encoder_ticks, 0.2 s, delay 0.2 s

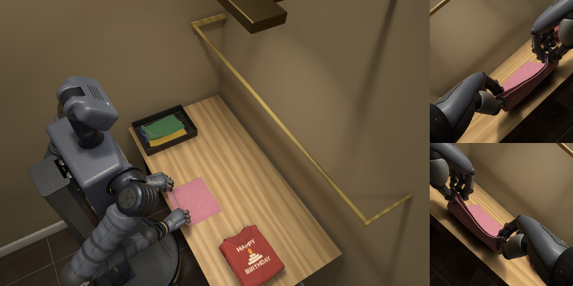R joints -58 3 -4 121 -10 0 7, 245 -181 860, 44 4 -89, 89 10 45, 1, tips 16 42 122, 21 57 125, 4 58 124, -13 54 122, -27 57 109. L joints -32 14 -45 113 -61 -27 55, 274 -25 863, 41 -20 -89, -80 38 -46, 1, tips 16 -42 123, 21 -57 124, 4 -58 125, -12 -53 121, -28 -56 110. Torso joints 838. Base. Camera -48 -697 2248, 39 44 -81, 78 -62 4
1390,2081,2000,3425,1936,2051,2130,1,16,42,122,21,57,125,4,58,124,-13,54,122,-27,57,109,1690,2210,1540,3335,1359,1746,2670,1,16,-42,123,21,-57,124,4,-58,125,-12,-53,121,-28,-56,110,838,0,0,2048

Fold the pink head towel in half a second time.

1456,2149,1981,3517,1971,1817,2147,0,17,52,118,20,50,123,5,57,123,-13,55,122,-27,57,109,1830,2237,1472,3396,1648,1548,2474,0,16,-44,122,21,-54,124,4,-56,125,-12,-52,121,-28,-55,110,838,0,0,2048
